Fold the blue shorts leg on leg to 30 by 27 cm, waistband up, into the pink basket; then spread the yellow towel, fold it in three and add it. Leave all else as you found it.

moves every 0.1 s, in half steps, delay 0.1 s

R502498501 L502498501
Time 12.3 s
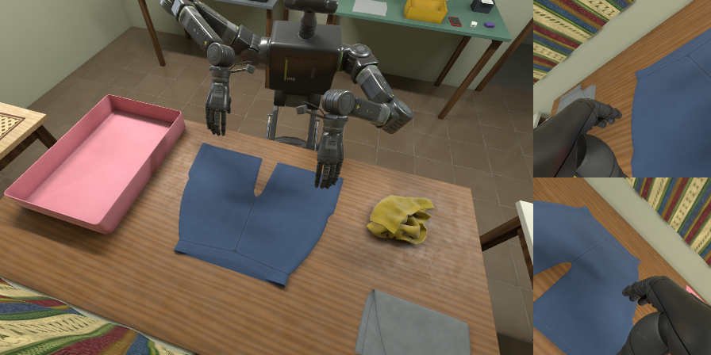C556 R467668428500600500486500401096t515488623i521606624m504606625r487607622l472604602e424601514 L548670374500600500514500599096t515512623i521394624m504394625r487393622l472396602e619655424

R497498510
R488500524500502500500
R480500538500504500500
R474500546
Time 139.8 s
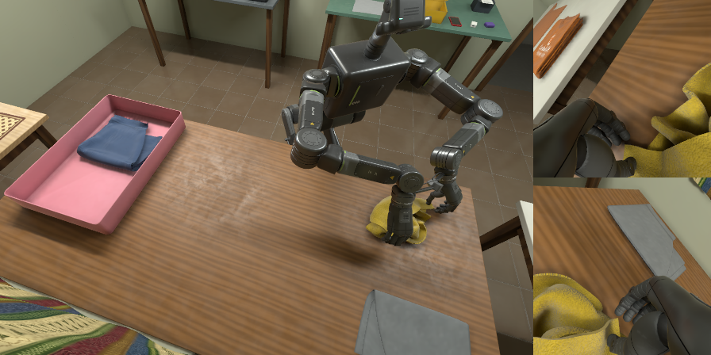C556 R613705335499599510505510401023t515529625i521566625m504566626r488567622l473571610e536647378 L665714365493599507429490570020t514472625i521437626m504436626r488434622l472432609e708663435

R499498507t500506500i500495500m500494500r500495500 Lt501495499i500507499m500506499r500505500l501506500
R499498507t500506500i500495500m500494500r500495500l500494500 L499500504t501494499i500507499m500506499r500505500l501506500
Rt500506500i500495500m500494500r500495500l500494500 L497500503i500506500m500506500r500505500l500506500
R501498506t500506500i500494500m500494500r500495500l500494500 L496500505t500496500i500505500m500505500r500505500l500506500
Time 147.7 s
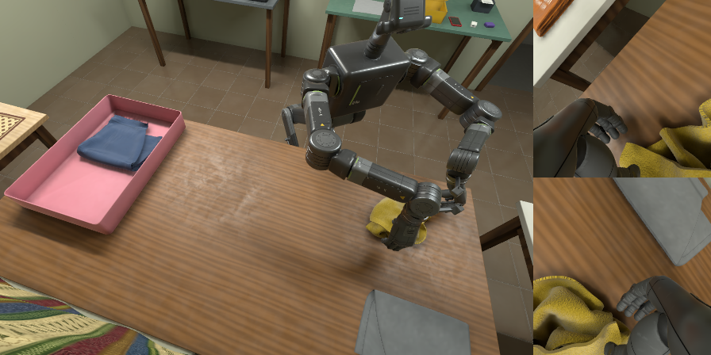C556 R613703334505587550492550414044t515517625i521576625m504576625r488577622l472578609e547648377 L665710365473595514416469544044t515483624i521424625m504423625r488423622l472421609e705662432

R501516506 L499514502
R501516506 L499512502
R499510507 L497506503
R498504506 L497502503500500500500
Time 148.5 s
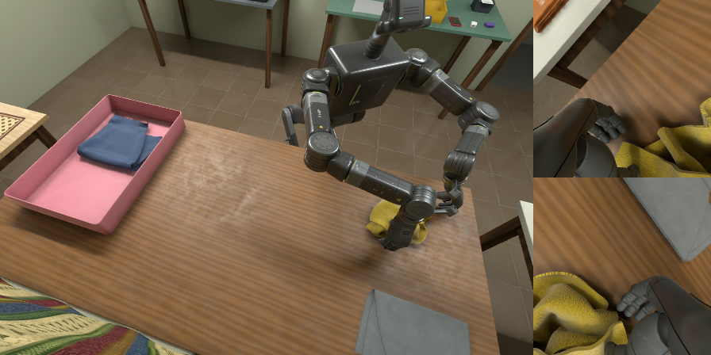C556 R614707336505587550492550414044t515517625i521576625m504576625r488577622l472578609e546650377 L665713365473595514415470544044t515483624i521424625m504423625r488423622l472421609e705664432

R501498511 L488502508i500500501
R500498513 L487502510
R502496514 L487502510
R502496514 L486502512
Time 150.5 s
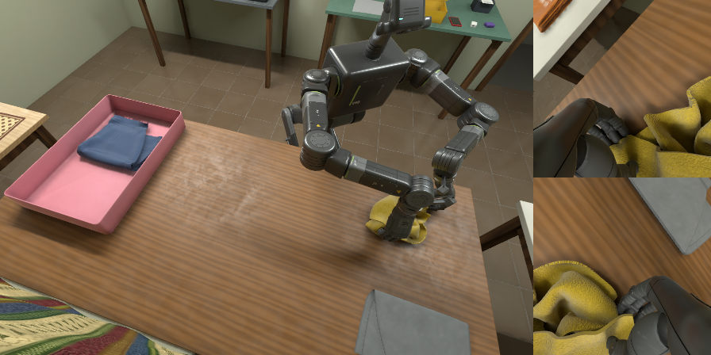C556 R614705341505588547491547412027t515527625i521568625m504568626r488569622l473570609e542648377 L659714368476596512415473545030t516476624i521431625m504431625r488432622l472431609e703664431

R500494500t500505500i500495500m500495500r500495500l500495500 L502504501498500496500t499496500i500505500m500505500r500505500l500505500
R498496499497500500500t500505500i500495500m500495500r500495500l500495500 L500504503498500496500t499496500i500505500m500505500r500505500l500505500
R498500499496500499500t500505500i500494500m500495500r500495500l500495500 L502504501498500496500t500496500i500505500m500505500r500505500l500505500
R498500499494500501500t500505500i500494500m500494500r500495500l500495500 Lt500495500i500505500m500505500r500505500l500505500
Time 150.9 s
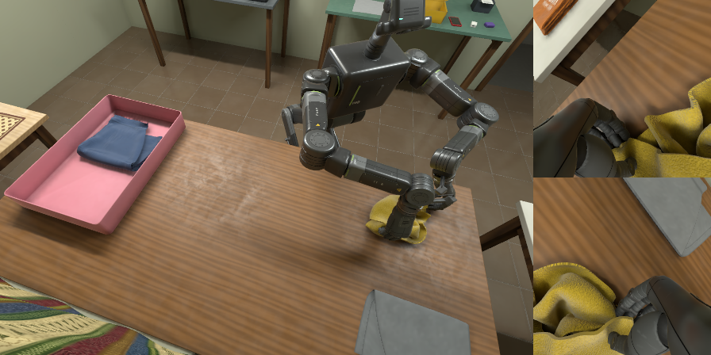C556 R614705341505589545491545411016t515532625i521563626m504562626r488563622l472564609e542647377 L660714367479597511414476545020t515472624i521437625m504437625r488438622l472437609e703664431

R498502499t500506500i500494500m500494500r500495500l500495500 L502502501498500496500t500495500i500504500m500505500r500505500l500505500
R500500500497500500500t500506499i500493499m500494499r500495500l500495500 L502502501t500495500i500504500m500505500r500506500l501505500
R500500500497500500500t500507499i500493499m500494499r500495500l500495500 L502502501498502496500t500494500i500505500m500505500r500506500l501505500
R498500499494500501500t500508499i500492499m500494499r500495500l500495500 L502502501498500496500t500493500i500505500m500506500r500506500l500505500
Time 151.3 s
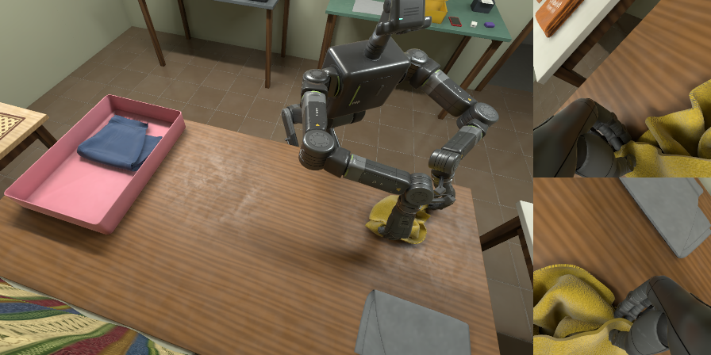C556 R614705340504590542491543410008t515534625i521558626m504556625r488557622l472558609e542648377 L661714367481598510413479545012t515469625i521442625m504443626r488444622l473443609e703664431

R498502499t500503499r500495500l500495500 L503502500498500496500t500492499i500505500m500506500r500506500l500505500
Ri500497499m500495500r500495500l500495500 L503504503500500497500t500496499i500506500m500506500r500506500l500505500
Rm500494500r500495500l501495500 L503504503i500507499m501507499r500506499l500505500
Rm500494500r500495500l501496500 Li500508499m501507499
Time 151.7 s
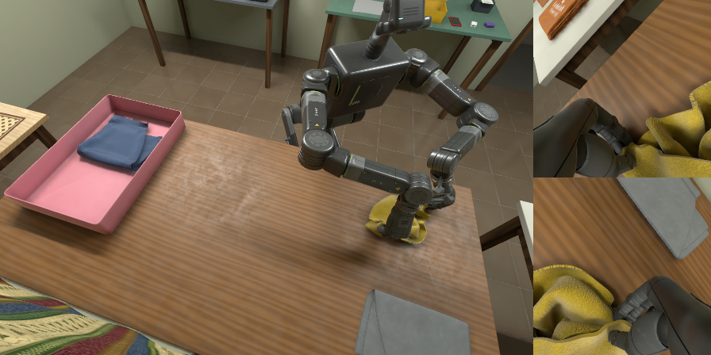C556 R613706340504591541491541409007t515532626i522557626m504552626r488551622l472552609e542648377 L661714367483598509413481545009t515470626i521446626m504448627r487451622l472449609e703664431

Rt500514496i499492497m500497498 Lt500491498i500504498m500503498
Rt503531488i498483494m500493495 Lt502474492i499511496m500506496
Rt505545476i498475488m501489492 Lt504458482i498519491m501511494
Rt507547473i498473487m501487492 Lt507449472i497525487m502514492
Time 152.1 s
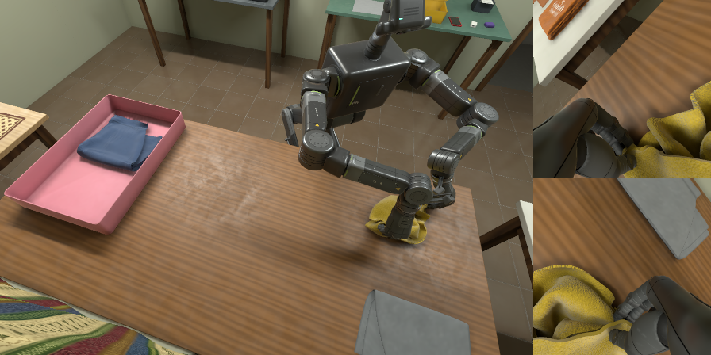C556 R613706340504591541491541409003t515535625i520555626m504552626r488547622l473549609e542648377 L661715367483598509413481545003t515467625i521449626m503449626r487453622l472451609e703664431

Rt507546472
Li498525486m502515491
Lt507453472i498526486
Li497526487
R499490502497498500500 L500496503498502499500
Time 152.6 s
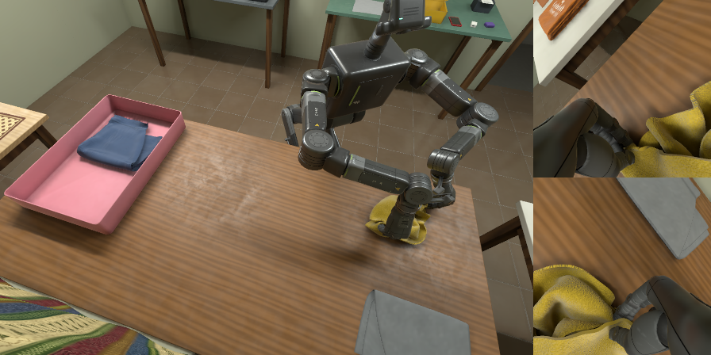C556 R613706340504591541491541409002t516536625i521555626m508552626r488547622l473549609e542648377 L661715367483598509413481545001t515465625i521449626m502449626r487452622l472451609e703664431

R499480504494494501500 L499484504500506497500
R498468506492492501500 L496468505500510497500t507452472m503516492
R497460507492490501500t505545473 L495456506498512496500i497525486
R495454509490490500500 L495448506497514497500
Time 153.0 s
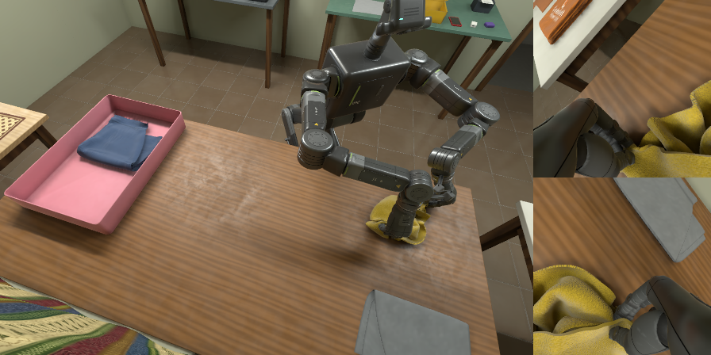C556 R613703340502592538494538408002t517536625i521555626m508552626r488547622l473549609e540646377 L661712367484598510414482548001t515466625i521450626m503450626r487452622l472451609e703662431

R494452511487488500500 L494446508497516497500
R493450512487486500500e482470506 L492440509498516496500i497526486
R493444512487484500500i498473486 L494436511497518495500e507456503
R493442515487484500500 L494432511495520496500e512440504
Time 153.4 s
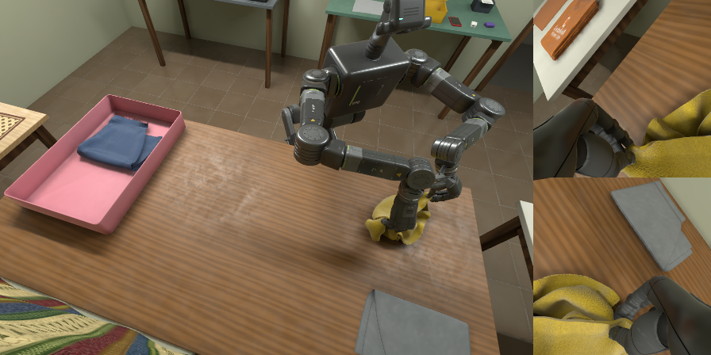C556 R612693341499596530503530405002t517537625i521555626m508553626r488547622l473549609e536640378 L659700368488599509420485558001t516465625i521449626m503450627r487452622l472451609e705655431

R492440517487482497500 L493432512495522496500e514440508
R491440518487480497500 L492430514495522496500e511450509
R488436518488478496500 L490426515495522496500
R488440521488478496500 L491428518495524496500
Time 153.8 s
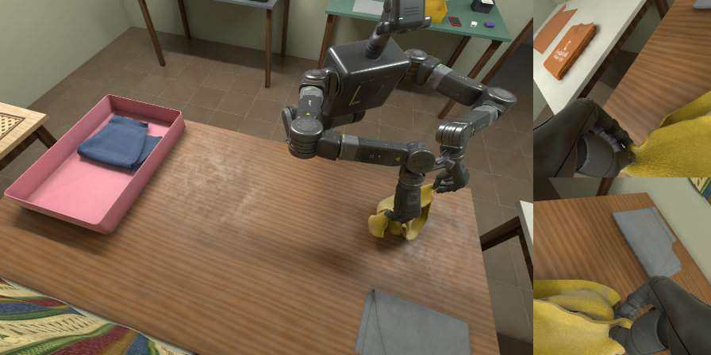C556 R610682344498598521515521403002t517537625i521555626m508553626r488547622l473549609e530635380 L658687370492599507429490570001t516465625i521449626m503450627r487452622l472451609e707644433

R488438521488478496500 L492428517495524496500
R488440521487478497500 L491430518495522496500e507452513
R490442522487480497500 L491432518495522496500e509444518
R488446524488480498500 L491434518495520496500e509444520
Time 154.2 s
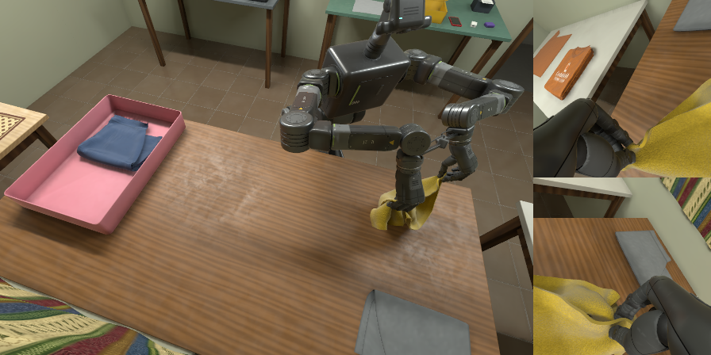C556 R607671347498599512530512405002t518537624i521556626m508553626r488547622l473549609e524632383 L656674373496600505440494580001t516465625i521449626m503450627r487452622l472451609e709635435

R488448524490482497500 L492440519495520496500
R488452521490482497500 L492442517495518496500
R491458521493484497500 L492450517497516497500
R492462519491486498500 L493454515497514497500
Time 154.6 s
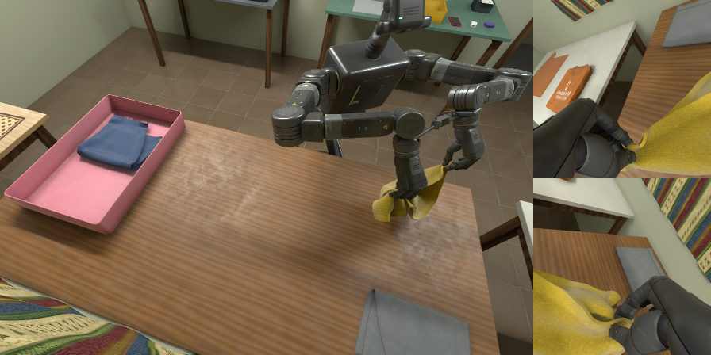C556 R605661351499600504541504409002t518538624i521556627m508553626r488547622l473549609e519630385 L655662376499600502451498587001t517465625i521448626m503450627r487453622l472451609e710629438

R492466517493488499500 L496460515497514500500
R493474515496492499500 L498470512497510500500
R497486507498496499500 L499484507
hold
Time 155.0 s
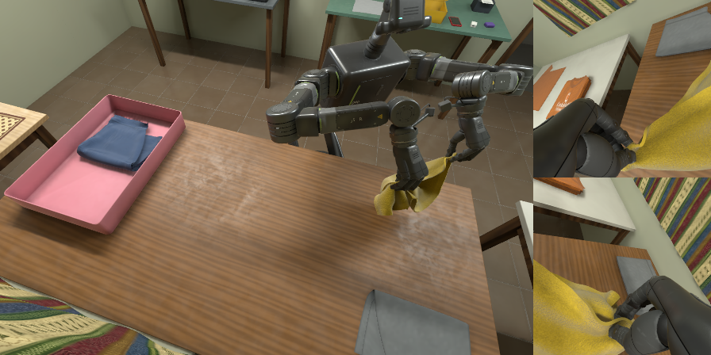C556 R604656353500600500547500412002t518538624i521556627m508553626r488547622l473549609e517629386 L654656378500600500458500591001t517465625i521448626m503450627r487453622l472451609e710627439

hold
R500498503
hold
hold
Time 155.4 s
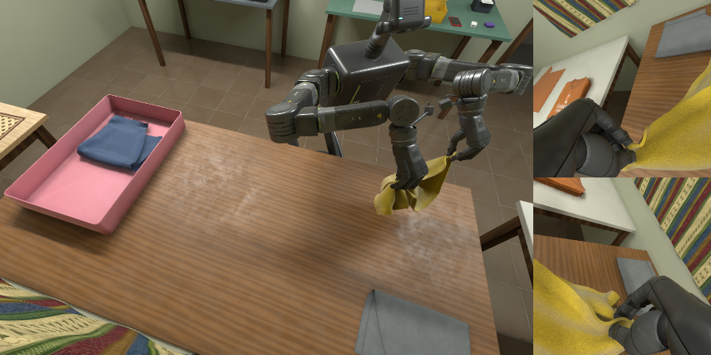C556 R604656353500600500548500412002t518538624i521556627m508553626r488547622l473549609e516629387 L654656378500600500458500591001t517465625i521448626m503450627r487453622l472451609e710627440

hold
hold
hold
L500498503
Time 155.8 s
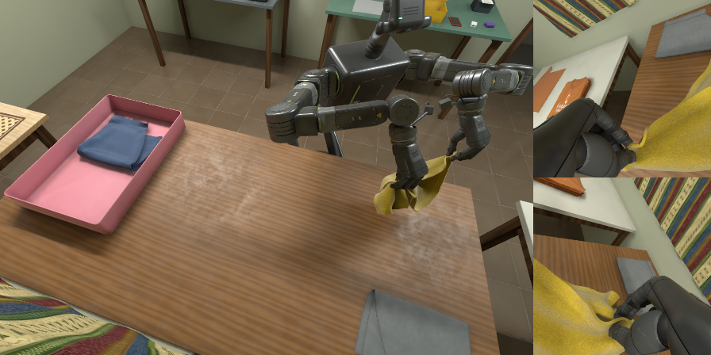C556 R604656354500600500548500412002t518538624i521556627m508553626r488547622l473549609e516629387 L654656378500600500458500591001t517465625i521448626m503450627r487453622l472451609e710627440

hold
hold
hold
hold
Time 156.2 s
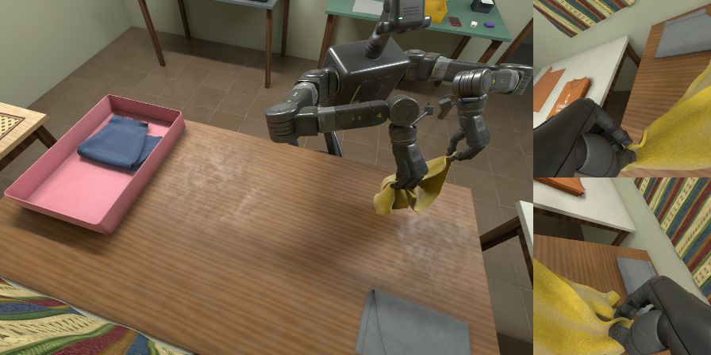C556 R604656354500600500548500412002t518538624i521556627m508553626r488547622l473549609e516629387 L654656378500600500458500591001t517465625i521448626m503450627r487453622l472451609e710627440

hold
hold
hold
hold
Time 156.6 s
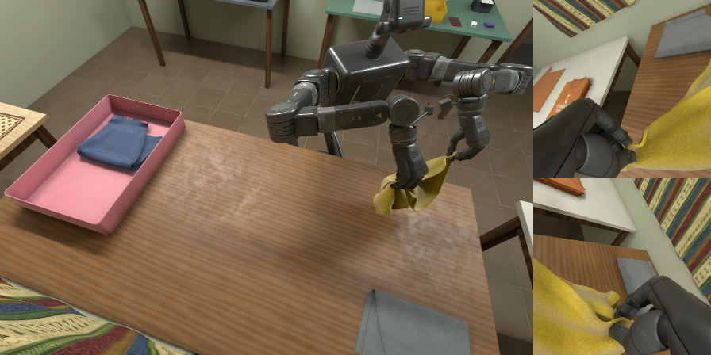C556 R604656354500600500548500412002t518538624i521556627m508553626r488547622l473549609e516629387 L654656378500600500458500591001t517465625i521448626m503450627r487453622l472451609e710627439

hold
B500500499
B499498492
B497496479
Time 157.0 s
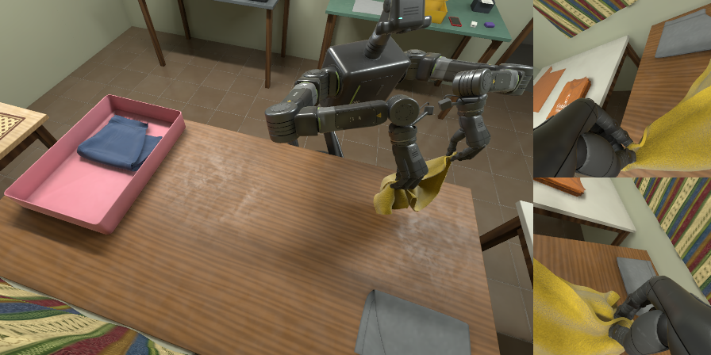C556 R603656354500600500547500412002t518538624i521556627m508553626r488547622l473549609e515629387 L653656378499600500459500591001t517465625i521448626m503450627r487453622l472451609e710627439

B495494465
B493492454
B491489444
B490488435
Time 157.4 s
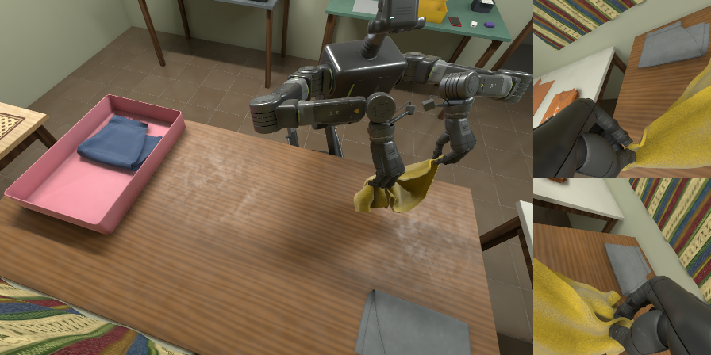C556 R581656356500600500535500406002t518538624i521556627m509553626r488547622l473549609e499629400 L634656373499600500471500596000t517465625i521448626m503450627r487453621l472451609e698627427

B489487428
Lm502515491 B488486425
B488486422
B488486422
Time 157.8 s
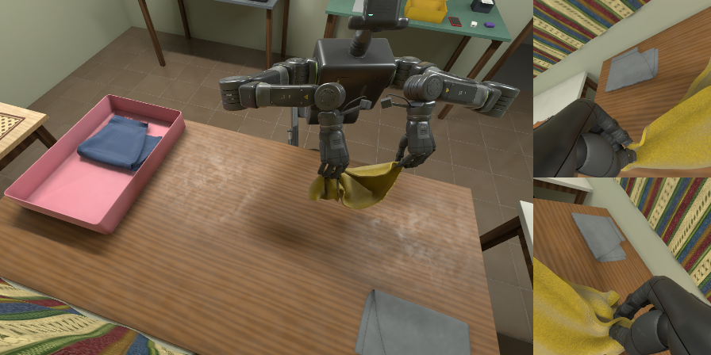C556 R545656366500600500514500401002t517538624i521556626m509553626r488547622l473549609e475629427 L600656371500600500492500600000t518464625i521448626m504450627r487453621l472451609e675627409

B488487424
B489487431
B491489438
B492490446
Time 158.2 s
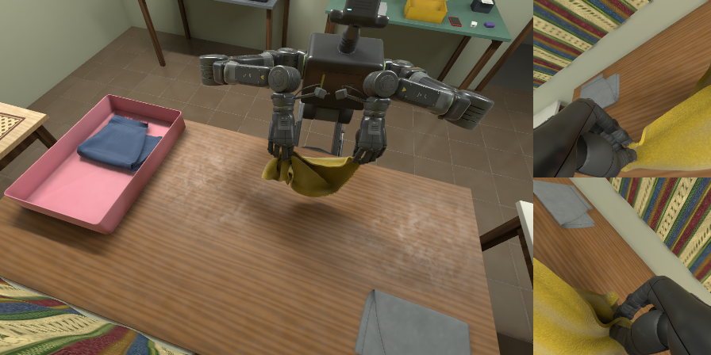C556 R513656382501600500493500400002t517538624i521555626m509553626r488547622l473549609e458629457 L569656377500600500513500599000t519464625i521448626m504450627r487453621l472451609e650627398

B493492456
B495494469
Lt503452472i497529485m502516491 B497497481
hold
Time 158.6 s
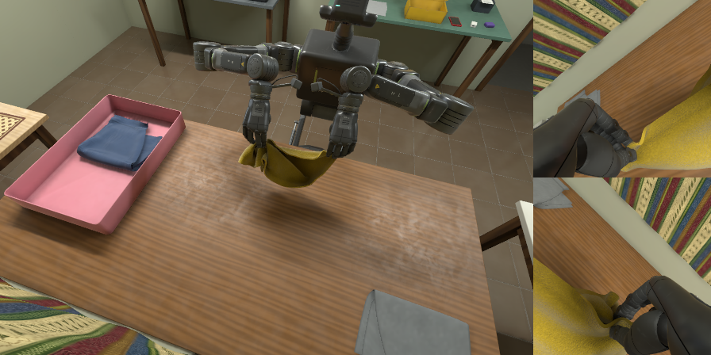C556 R500656393501600500483500401002t517538624i521555626m509554626r488547622l473549609e452629473 L554656381500600500523500597000t519463625i521447626m504450627r487453621l472451609e637627394

hold
hold
hold
hold
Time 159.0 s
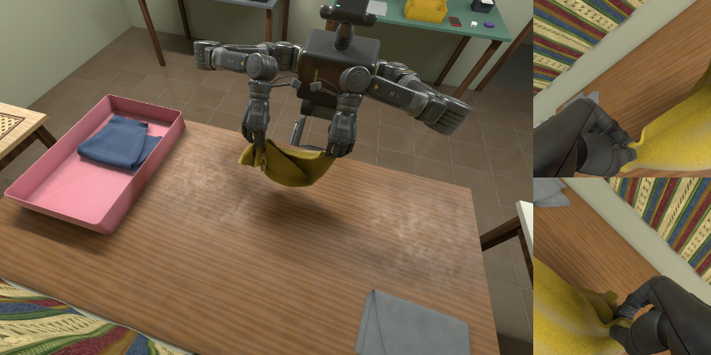C556 R500656392500600500483500401002t517538624i521555626m509554626r488547622l473549609e452629473 L555656381500600500523500597000t519463625i521447626m503450627r487453621l472451609e637627394

hold
hold
hold
hold
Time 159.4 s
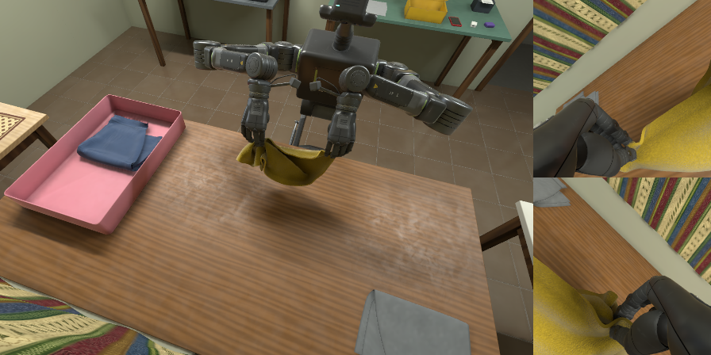C556 R500656393500600500483500401002t517538624i521555626m509554626r488547622l473549609e452629473 L555656381500600500523500597000t519463625i521447626m503450627r487453621l472451609e637627394

hold
hold
hold
hold
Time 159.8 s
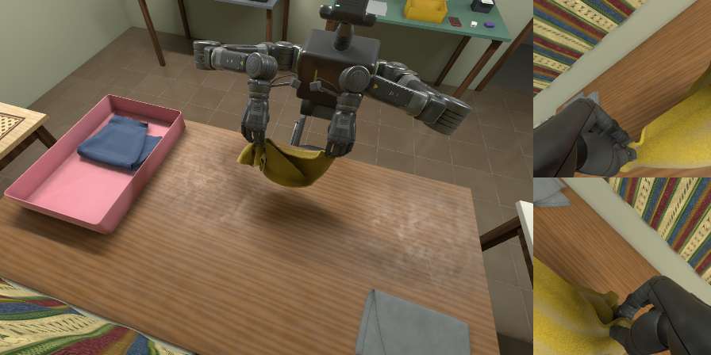C556 R500656393500600500483500401002t517538624i521555626m509554626r488547622l473549609e452629473 L555656381500600500523500597000t519463625i521447626m503450627r487453621l472451609e637627394

hold
hold
hold
hold
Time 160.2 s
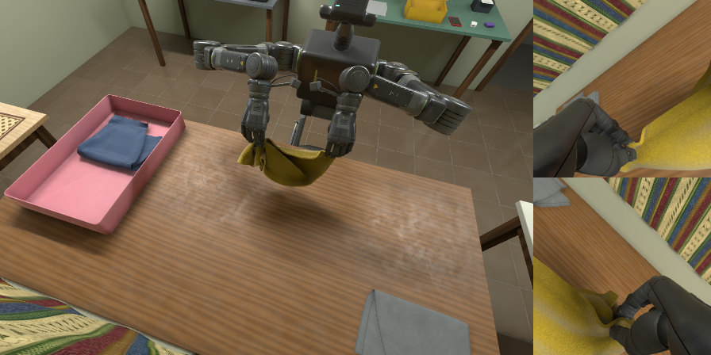C556 R500656393500600500483500401002t517538624i521555626m509554626r488547622l473549609e452629473 L555656381500600500523500597000t519463625i521447626m503450627r487453621l472451609e637627394

hold
hold
hold
Rm498509500r501509500l500508500
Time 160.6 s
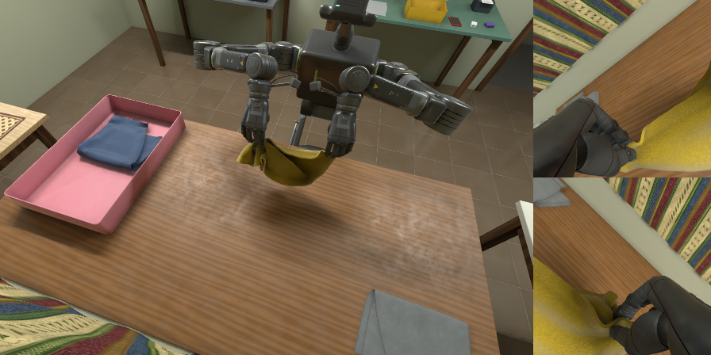C556 R500656393500600500483500401002t517538624i521555626m509554626r488547622l473549609e452629473 L555656381500600500523500597000t519463625i521447626m503450627r487453621l472451609e637627394

Rl498511502
Rm497509500r501509500l498512502
Rm497509499r500509499l499514501
Rm497509499r500509499l501512500
